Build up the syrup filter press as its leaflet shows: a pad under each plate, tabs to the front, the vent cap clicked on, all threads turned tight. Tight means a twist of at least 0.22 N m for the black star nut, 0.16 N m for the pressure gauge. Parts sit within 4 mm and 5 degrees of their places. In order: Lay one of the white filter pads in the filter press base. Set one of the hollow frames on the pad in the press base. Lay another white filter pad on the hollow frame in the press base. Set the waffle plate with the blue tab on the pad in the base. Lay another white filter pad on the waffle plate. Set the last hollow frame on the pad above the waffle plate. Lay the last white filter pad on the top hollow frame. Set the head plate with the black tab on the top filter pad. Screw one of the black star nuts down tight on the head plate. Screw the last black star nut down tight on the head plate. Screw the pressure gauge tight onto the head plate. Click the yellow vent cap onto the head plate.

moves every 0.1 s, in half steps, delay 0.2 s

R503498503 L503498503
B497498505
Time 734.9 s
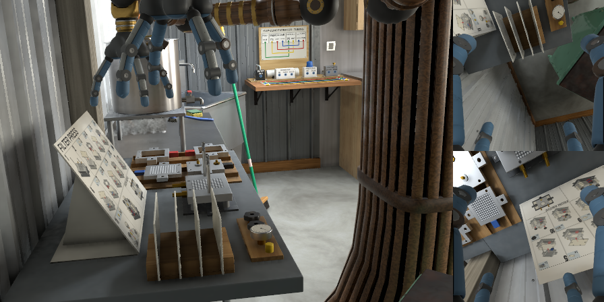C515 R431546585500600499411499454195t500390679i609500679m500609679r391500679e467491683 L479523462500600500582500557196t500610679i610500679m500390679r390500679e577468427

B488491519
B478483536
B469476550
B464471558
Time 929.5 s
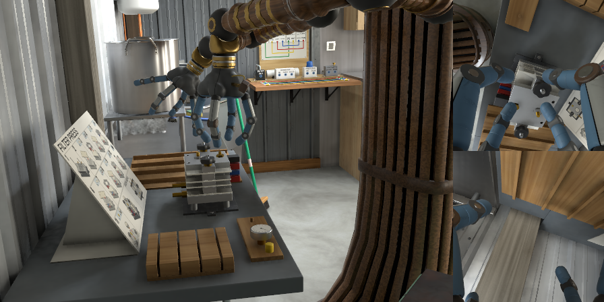C515 R439572670436577499474478406149t500415679i646500657m500585679r354500657e526511766 L496571547494600499474497403066t500543679i543500679m500458679r457500679e570484473

L536532403503444497500e566516464
L537534408503444497500
L534534410501444499500
L534536413500444497500
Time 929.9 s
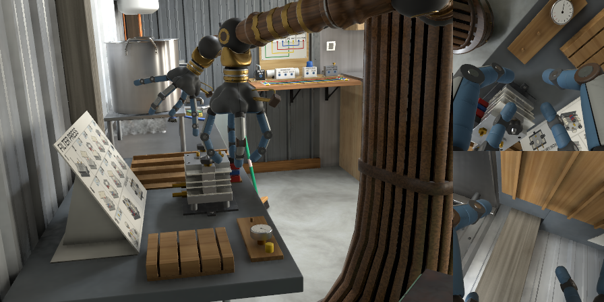C515 R439572670436577500474478406149t500415679i646500657m500585679r354500657e526511766 L503577525496600499518500402066t500543679i543500679m500457679r457500679e587487463

L532540416500444497500e552524481
L530546420501446499500e549522484
L529556430501452499500
L525558443500462497500
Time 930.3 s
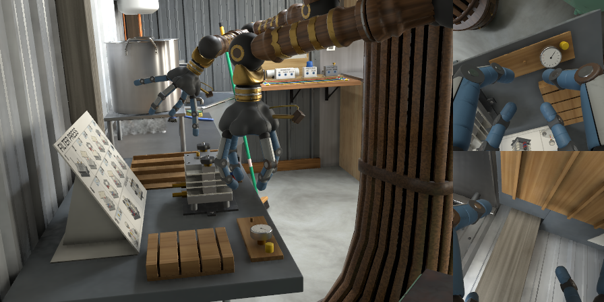C515 R439572670436577500474478406149t500415679i646500657m500585679r354500657e526511766 L510586506498600500559501419066t500543679i543500679m500457679r457500679e601492457

L514552469499478499500
L506542491
L501522499
L501504501
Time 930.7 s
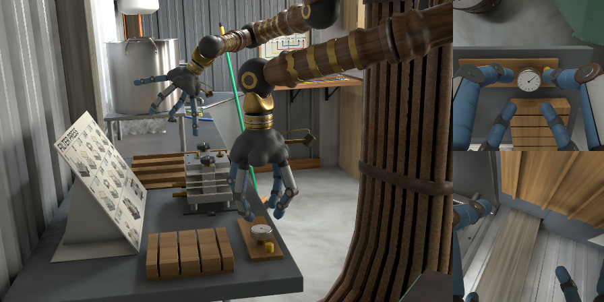C515 R439571670436577500474478406149t500415679i646500657m500585679r354500657e526511766 L515598494500600501579500439066t500543679i543500679m500458679r457500679e608500455

hold
hold
L503510500
L503522500e494510503
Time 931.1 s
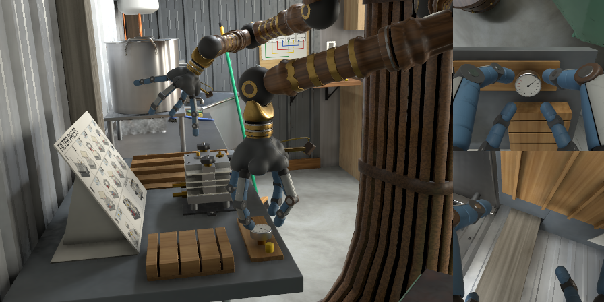C515 R439572670436577500474478406149t500415679i646500657m500585679r354500657e526511766 L515601494500600500579500439066t500543679i543500679m500458679r457500679e608502456

L501528501e494510503
L500528500
L503528500
L503522500
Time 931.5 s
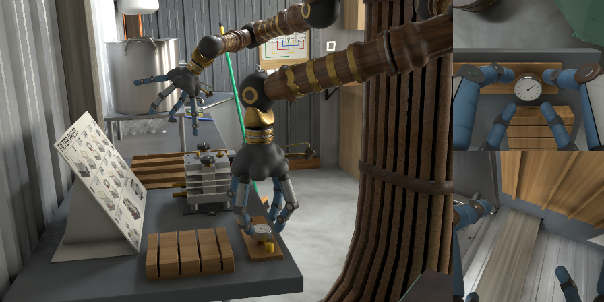C515 R439571670436577500474478406149t500415679i646500657m500585679r354500657e526511766 L515605494500600500579500439066t500543679i543500679m500458679r457500679e607503456

L503512500
hold
hold
Lt500498500i498500500m500503500r503500500
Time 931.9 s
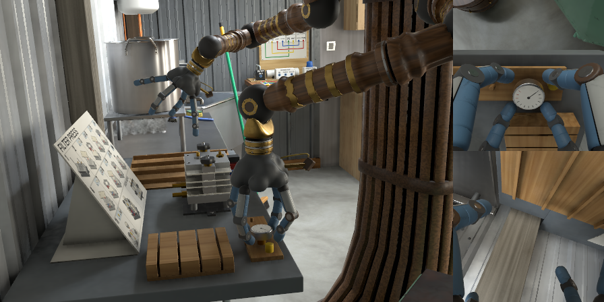C515 R439572670436577500474478406149t500415679i646500657m500585679r354500657e526511766 L515610494500600500579500439066t500543679i543500679m500458679r457500679e607506457

Lt500492500i492500500m500509500r509500500
Lt500494500i495500500m500505500r505500500
Lt500495498i493500498m500508497r508500497
Lt500499500i499500500m500502500r503500500
Lt500496500i496500500m500504500r505500500
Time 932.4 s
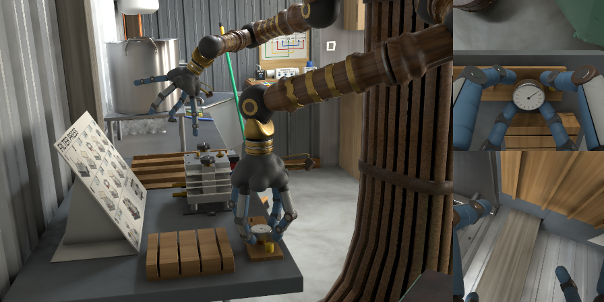C515 R439572670436577500474478406149t500415679i646500657m500585679r354500657e526511766 L515610494500600500579500439054t500537679i538500679m500463679r463500679e607506457

Lt500498501r503500501
Lt500496500i496500500m500503500
Lt500498499i497500499m500504498r504500498
Lt500492496i489500495m500513494r513500494
Lt500487494i481500491m500521490r521500490
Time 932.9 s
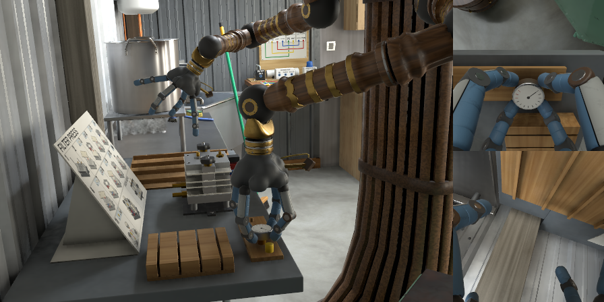C515 R439572670436577500474478406149t500415679i646500657m500585679r354500657e526511766 L515610494500600500579500439047t500533679i534500679m500467679r467500679e607506457

Lt500486493i479500490m500522489r522500489
hold
L503496500
L503492500
L503484500
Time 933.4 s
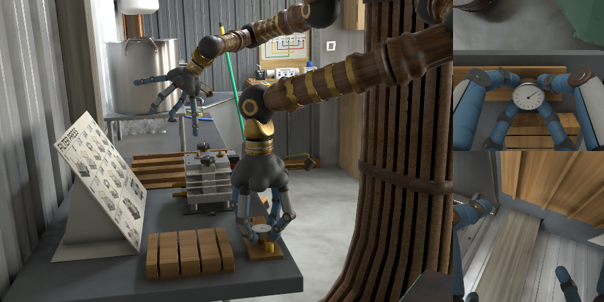C515 R439572670436577500474478406149t500415679i646500657m500585679r354500657e526511766 L515611494500600500579500439043t500532678i532500678m500469678r469500678e607506457

L503474500
L501472499
L501476499
L503486500
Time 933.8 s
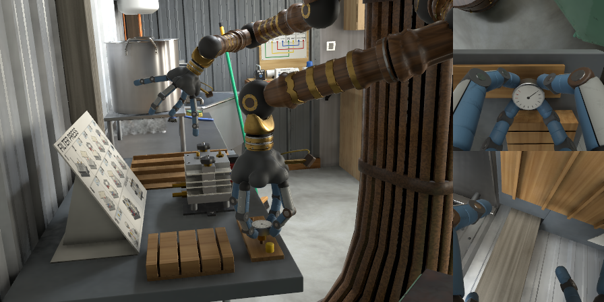C515 R439572670436577500474478406149t500415679i646500657m500585679r354500657e526511766 L515607494500600500579500439043t500532678i532500678m500469678r469500678e607505456

L503494500
hold
hold
hold
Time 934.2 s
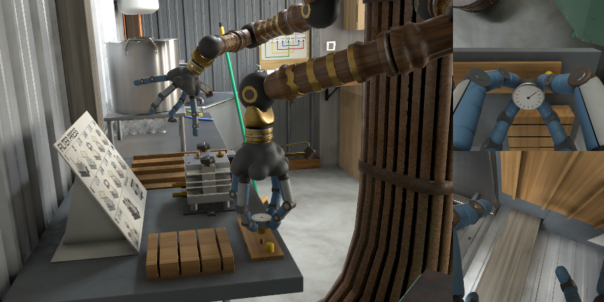C515 R439572670436577500474478406149t500415679i646500657m500585679r354500657e526511766 L515604494500600500579500439043t500532678i532500678m500469678r469500678e608503456

hold
L501500501
Li480499490m499520490
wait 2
L500478506500490503500e494486500
L496458513500478503500
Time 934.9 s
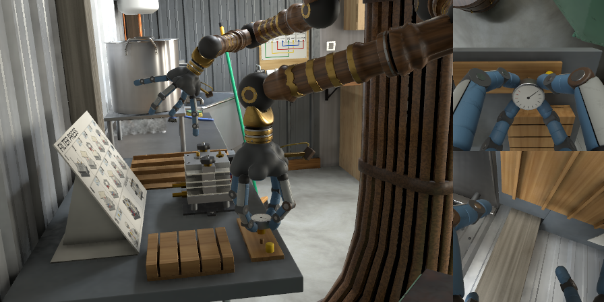C515 R439572670436577500474478406149t500415679i646500657m500585679r354500657e526511766 L515604494500600500579500439043t500532677i532500677m500469678r469500678e607503456

L489452523497464503500
L481456531497452503500
L478460537499444504500e469494509
L476464538499442504500e465494510
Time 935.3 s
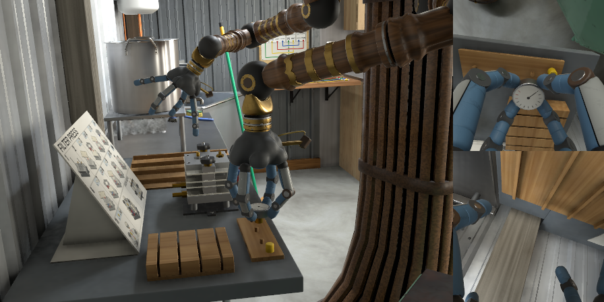C515 R439571670436577500474478406149t500415679i646500657m500585679r354500657e526511766 L513597497498600499588501453043t500532677i532500677m500469678r469500678e606500456

L476468538499442504500e459494513
L476468541499442504500
L475466546499442504500
L472464548499442504500
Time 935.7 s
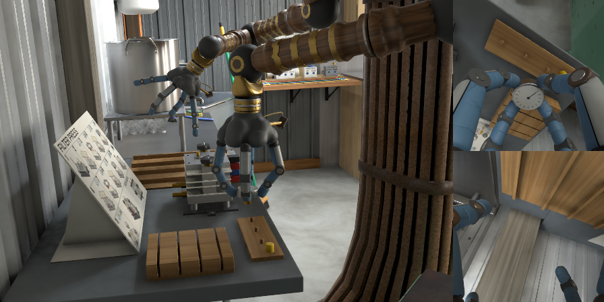C515 R439572670436577500474478406149t500415679i646500657m500585679r354500657e526511766 L507590505496600496600504495043t500532677i532500677m500469678r469500678e599498458

L470462551499442501500e442494525
L467458554500442503500e438490529
L463456561501444501500e433490535
L461454566503442500500e433492538
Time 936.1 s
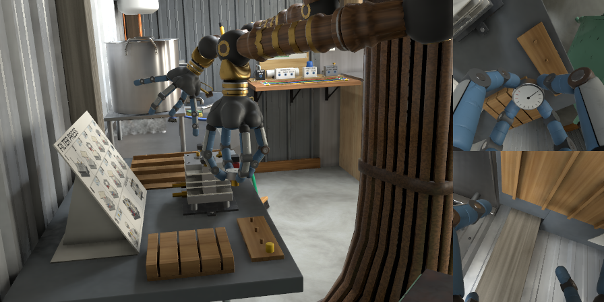C515 R439572670436577500474478406149t500415679i646500657m500585679r354500657e526511766 L501582516497600493592506540043t500532677i532500677m500469678r469500678e589497462

L461454574504442501500e430490543
L461460577504442501500e434494545
L466468578504442501500e434498547
L468476578504442501500e438498549
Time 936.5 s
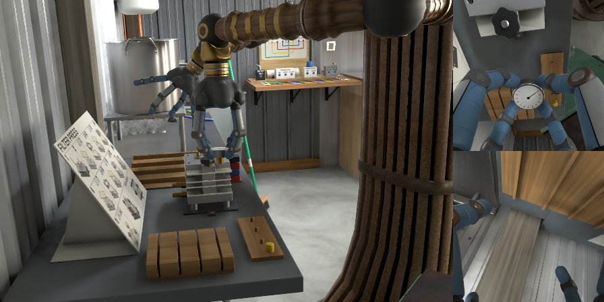C515 R439572670436577500474478406149t500415679i646500657m500585679r354500657e526511766 L491572531499600494565505576043t500531677i532500677m500469678r469500678e574495471

L470482580504444501500
L471488578506444503500
L477500578504442504500
L477504575503442503500e454510550
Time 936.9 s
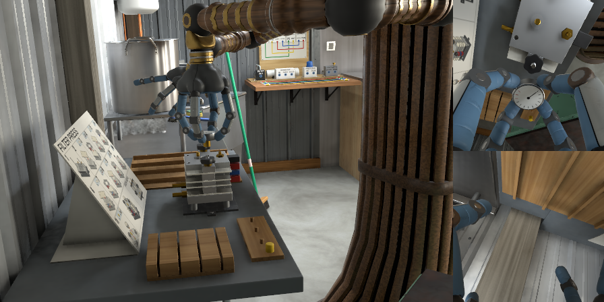C515 R439571671436577500474478406149t500415679i646500657m500585679r354500657e525511766 L483566549501600497526503597043t500531677i532500677m500469678r469500678e560494481

L480516572503446503500e457510550
L484528562503452503500
L492538537501470501500
L499538513501488501500
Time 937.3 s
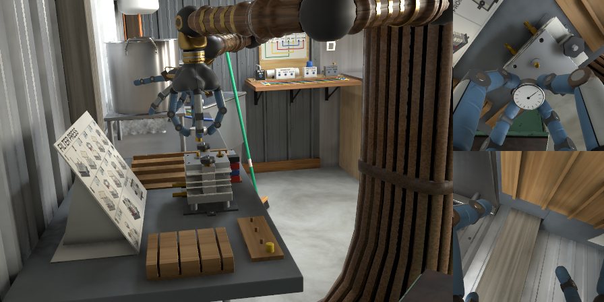C515 R439572670436577500474478406149t500415679i646500657m500585679r354500657e525511766 L477568566501600499482501598043t500531677i532500677m500469678r469500678e550497492

L503522500
hold
hold
hold
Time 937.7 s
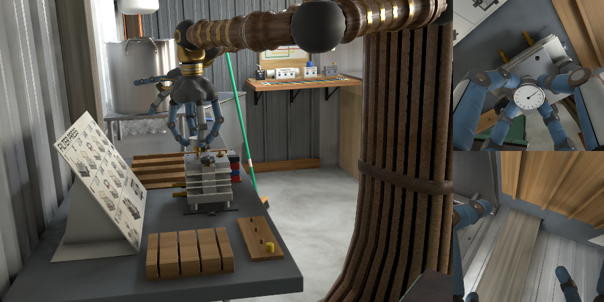C515 R439572670436577500474478406149t500415679i646500657m500585679r354500657e525511766 L476576572501600500468500595043t500531677i532500677m500469678r469500678e548502496

L503498500
hold
L504500499
L504502499
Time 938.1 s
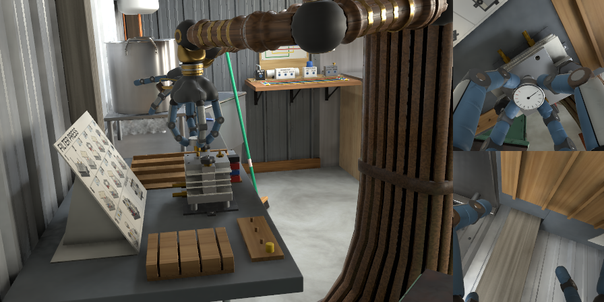C515 R439572671436577500474478406149t500415679i646500657m500585679r354500657e526511766 L476575572500600500468500595043t500531677i532500677m500469678r469500678e548502496

L504504499500510500500
L504504499500524500500e497496503
L503504500499534501500
L501504499499538501500
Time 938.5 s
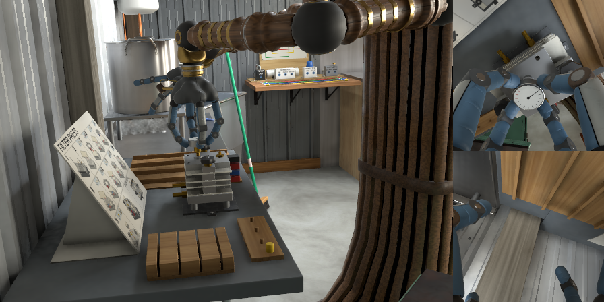C515 R439572670436577500474478406149t500415679i646500657m500585679r354500657e525511766 L476576571500600500471500596043t500531677i532500677m500469678r469500678e548503496

L503506500501520501500
L503504500501488501500
L503504500500468500500e496506507
L503504500500462500500
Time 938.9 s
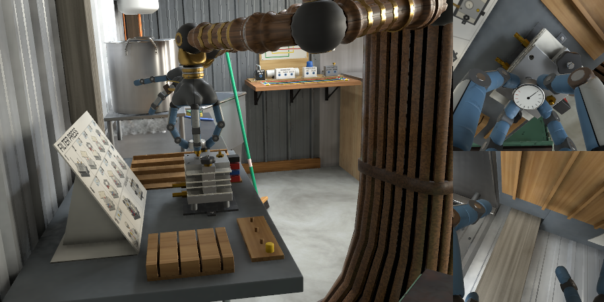C515 R439572671436577500474478406149t500415679i646500657m500585679r354500657e525511766 L476578572500600500493500600043t500531677i532500677m500469678r469500678e548502496

L503504500500492500500
L503502500500546500500e497496503
L503502500500582500500
L503502500501594501500e496494504
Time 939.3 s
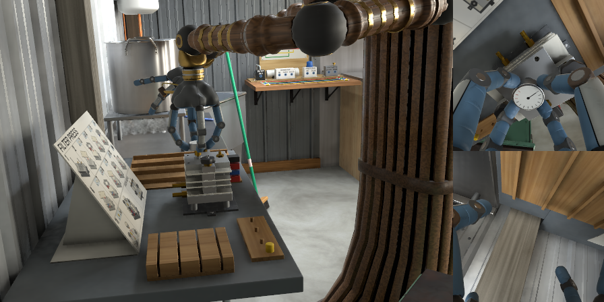C515 R439572670436577500474478406149t500415679i646500657m500585679r354500657e525511766 L476579571500600500476500597043t500531677i532500677m500469678r469500678e548503496

L503502500501594501500i480501490m499521490r521499490
L503502500500594500500e494494506
L503502500500594500500
L503502500500594500500e494494506
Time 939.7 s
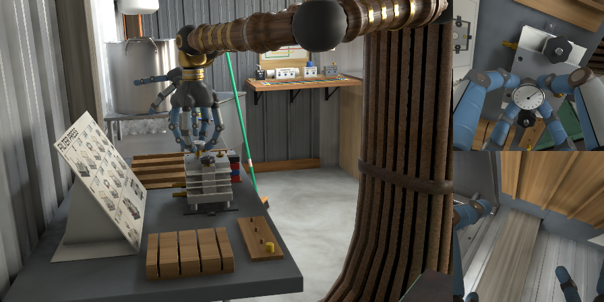C515 R439572670436577500474478406149t500415679i646500657m500585679r354500657e525511766 L476579571500600500541500591043t500531677i532500677m500469678r469500678e548501496

L503500500500596500500
L503500500501596501500e496494504
L503500500501594501500
L503500500500594500500e497492503
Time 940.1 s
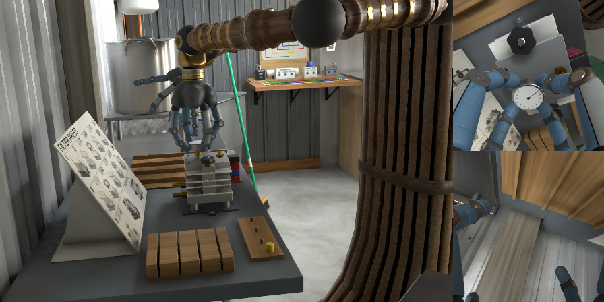C515 R439572671436577500474478406149t500415679i646500657m500585679r354500657e525511766 L476579571500600500591500541043t500531677i531500677m500469678r469500678e548500496

L503500500500594500500
L503500500500592500500e497494503
L503500500500592500500
L503500500500594500500e497496503
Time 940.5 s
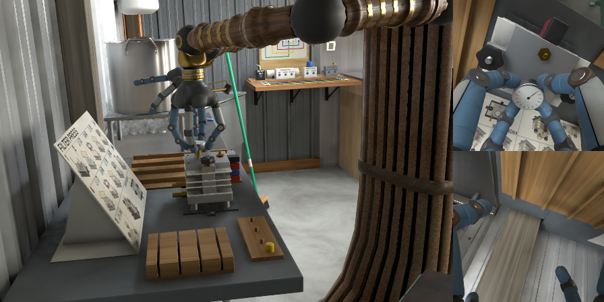C515 R439572670436577500474478406149t500415679i646500657m500585679r354500657e525511766 L476579571500600500595500470043t500531677i532500677m500469678r469500678e547498496

L503500500500592500500
L503500500500592500500e497500506
L503500500500592500500
L504500499500592500500e499494501
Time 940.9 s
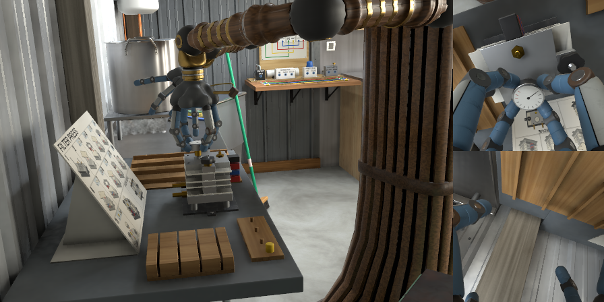C515 R439572671436577500474478406149t500415679i646500657m500585679r354500657e525511766 L476579571500600500552500415043t500531677i532500677m500469678r469500678e547496496

L504500499500594500500
L503500500500594500500i481501491m501521490r521498490e496498504
L503500500500592500500
L504500499500592500500e497500506
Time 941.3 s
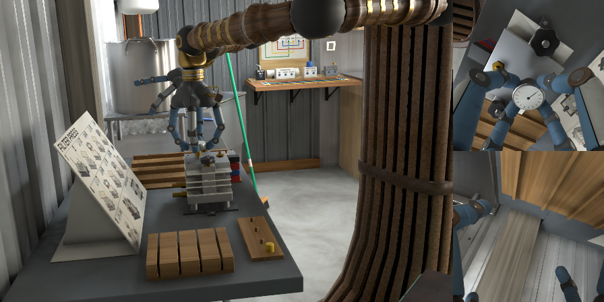C515 R439572671436577500474478406149t500415679i646500657m500585679r354500657e525511766 L476579571500600500483500401043t500531677i532500677m500469678r469500678e547495496

L504500499500592500500
L504500499500592500500e496496504
L504500499500594500500
L503500500499594501500e499500504
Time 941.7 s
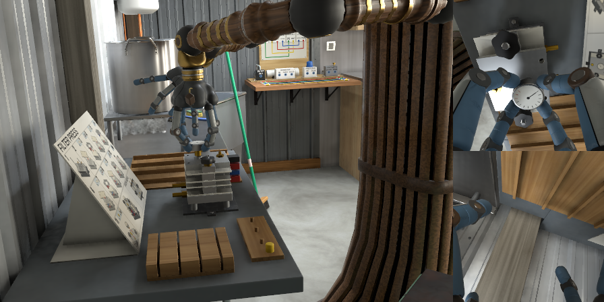C515 R439571670436577500474478406149t500415679i646500657m500585679r354500657e526510766 L476579572500600500422500437043t500531677i532500677m501469678r469500678e547495496

L501500499500592500500
L504500499500592500500e497496503
L504498499501592501500
L501500499500586500500t500490496i485500493m499516493r516499493e500500503
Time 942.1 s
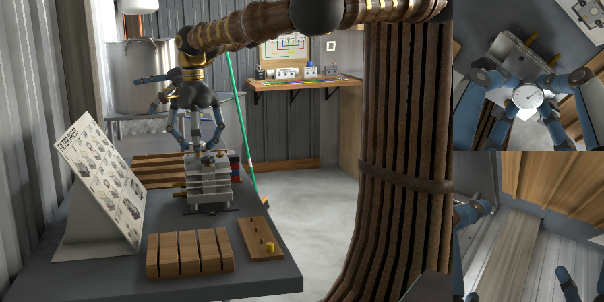C515 R439571670436577500474478406149t500415679i646500657m500585679r354500657e525510766 L476579572500600500400500504043t500531677i532500677m501469678r469500678e547494496

L501500499500552500500t500497499i495500498m500506498r506500498
Lt500501500i501500500m501500500r499500500
L501500499500494503500t500501500m500499500
L501502499500484500500t500502500i502500500m500498500r498500500
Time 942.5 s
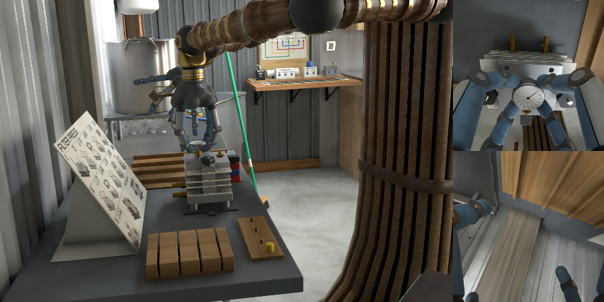C515 R439571670436577500474478406149t500415679i646500657m500585679r354500657e525510766 L476579572500600500419500559044t500532678i532500677m500468678r469500678e547493496

L501502499500454500500t500502500i502500500m500498500r498500500
L503500500500422500500t500507500i506500500m500494500r493500500e499502501
L503498500500408500500t500509501i510500501m499489500r488501500
L503496500500406500500t500508501r490501500e499504504
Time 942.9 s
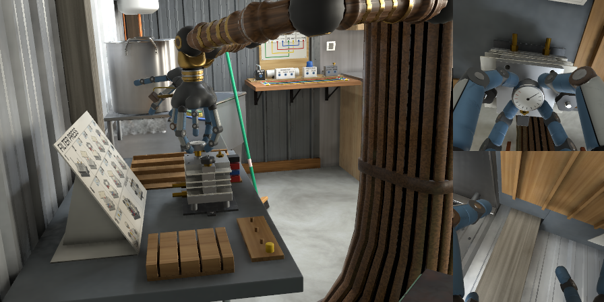C515 R439572670436577500474478406149t500415679i646500657m500585679r354500657e526510766 L476580572500600500410500545049t500534678i535500678m501465679r466499678e547494496

L504496499500408500500t500505501m499494501
L504500499500408500500m500498500e497504503
L504502499500408500500
L501496499500408500500t500501500e499504504
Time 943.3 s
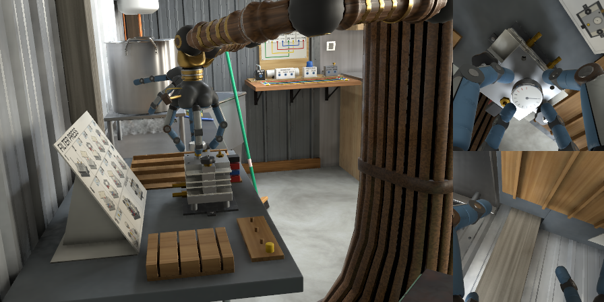C515 R439571670436577500474478406149t500415679i646500657m500585679r354500657e526510766 L476579572500600500403500475068t500543679i544500679m500455679r456500678e547494496

L501496499500408500500
L504500499500410500500e496506504
L506502500500410500500
L503496500500408500500e497504506
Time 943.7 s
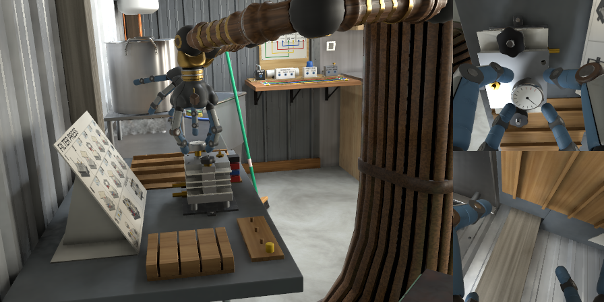C515 R439571670436577500474478406149t500415679i646500657m500585679r354500657e526510766 L475579571500600500444500417070t500544679i544500679m500455679r455500678e547495496

L501496501500408500500
L503500500500408500500e496506504
L504502499500408500500
L501496499500408500500e499506504
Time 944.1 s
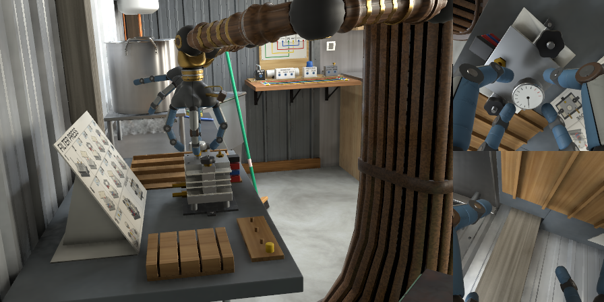C515 R439571670436577500474478406149t500415679i646500657m500585679r354500657e526510766 L475579572500600500511500401070t500545679i544500679m500455679r455500678e547496496

L503494500500408500500
L504500499500408500500e497506503
L504502499500410500500
L501496499501410501500e500504500
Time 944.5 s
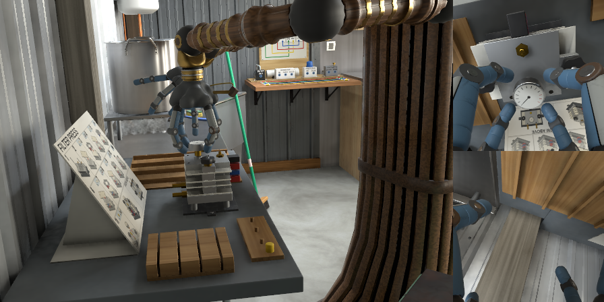C515 R439571670436577500474478406149t500415679i646500657m500585679r354500657e526510766 L475579572500600500574500433070t500545679i544500679m500455679r455500678e547497496

L503496500501408501500
L504500499500408500500
L504500499500408500500e497512506
L503498500500408500500
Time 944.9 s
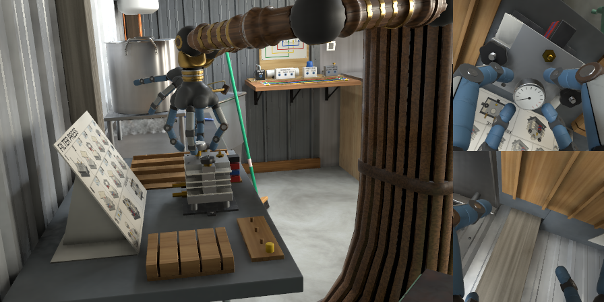C515 R439571670436577500474478406149t500415679i646500657m500585679r354500657e525511766 L475579572500600500600500498070t500545679i544500679m500455679r455500678e548498496

L503498500500408500500e497508506
L503498500501408501500
L504498499501408501500e500506500
L504500499500410500500
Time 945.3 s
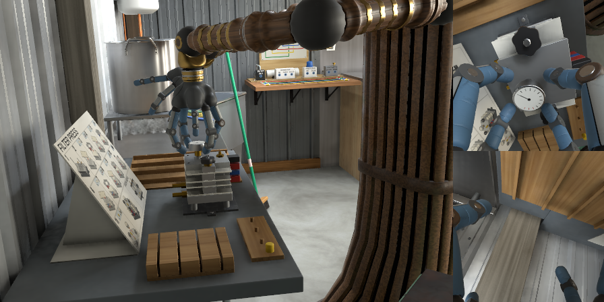C515 R439572670436577500474478406149t500415679i646500657m500585679r354500657e525511766 L476580572500600500577500564070t500545679i544500679m500455679r455500678e547501496

L501498499500410500500e497510506
L503498500500408500500t500494500i494500500m500505500r505500500
L504498499500408500500t500488500i489500500m500511500r511500500e500512503
L504498499501430501500t500488500i488500500m500511500
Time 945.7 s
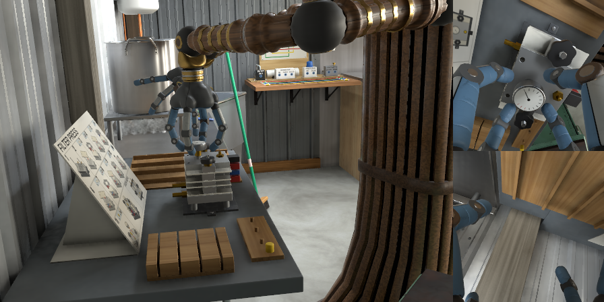C515 R439572670436577500474478406149t500415679i646500657m500585679r354500657e525511766 L475580572500600500517500599070t500545679i544500679m500455679r455500678e548502496

L503498500501468501500t500495500i495500500m500506500r510500500
L503500500500492500500t500497500i496500500m500505500r504500500
Lt500497499i496500499m500504499r503500499
Lt500491496i487500495m500512495r511500495
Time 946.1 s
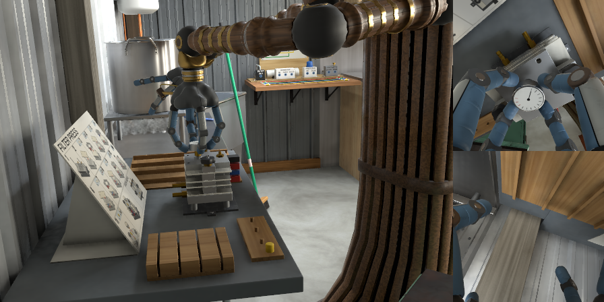C515 R439572670436577500474478406149t500415679i646500657m500585679r354500657e525511766 L476579572500600501467499594048t500533679i534500679m500465679r465500679e548504496

L503498500500510500500t500485493i479500490m500521490r520500490
L504498499500524500500t500484493i478500489m500522489r522500489
L504498499500546500500t500485493m500522489e496492504
L504496499500572500500
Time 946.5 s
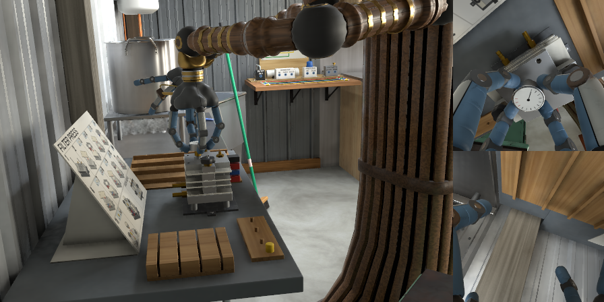C515 R439572670436577500474478406149t500415679i646500657m500585679r354500657e525511766 L476580572500600500469500595044t500531678i531500678m500467678r467500678e548504496

L504496499500586500500r521499490e496490504
L504496499500590500500t500486493
L503496500499592501500e496486501
L501496499501590501500
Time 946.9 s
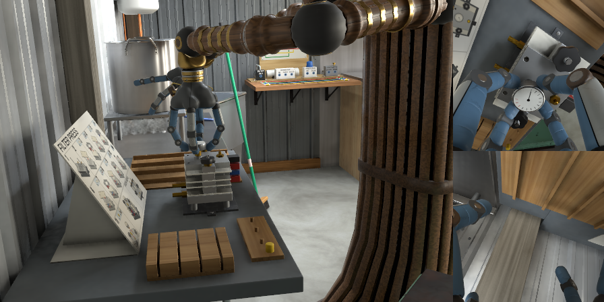C515 R439572671436577500474478406149t500415679i646500657m500585679r354500657e526511766 L476580572500600500518500598043t500530678i531500678m500468678r468501678e548503496

L501496499500590500500e496490504
L501496499500590500500
L501496499500590500500e497490503
L501496499499592501500
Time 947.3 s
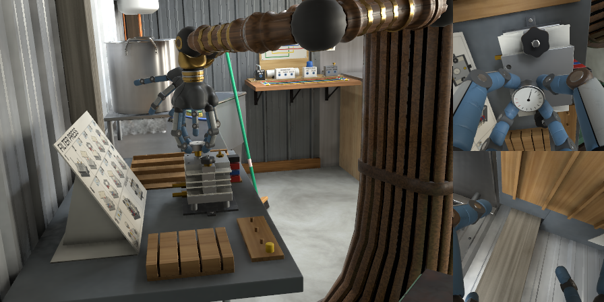C515 R439571670436577500474478406149t500415679i646500657m500585679r354500657e525511766 L476580572500600500578500563043t500531678i531500678m499468678r468501678e548500496

L501496499499592501500
L501496499500590500500e499492501
L501496499501590501500
L500496500501590501500e497492503
